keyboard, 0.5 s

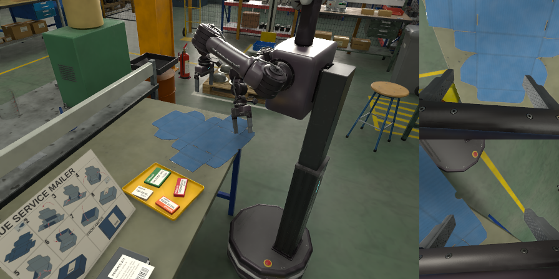R 187 757 1155, 12 84 -53, 47 -52 -71, 110. L -11 627 1391, 0 100 0, -60 0 -80, 110. Base. Camera 1742, 2 58 82, 100 -3 0

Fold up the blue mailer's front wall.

R> d18 f38 w4 i14 q17 j4
